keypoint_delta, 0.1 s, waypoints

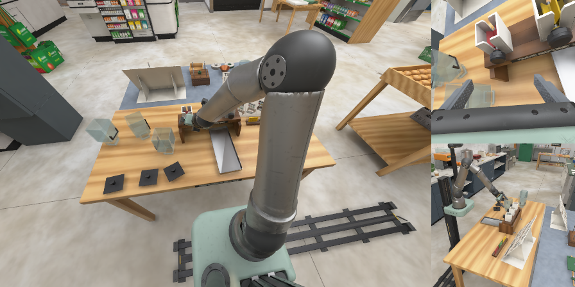R -124 540 533, -39 73 56, 91 40 11, 108. Base. Camera 741, 0 80 60, 100 0 0

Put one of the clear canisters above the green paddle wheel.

R479490504504516486507510482 B500500500
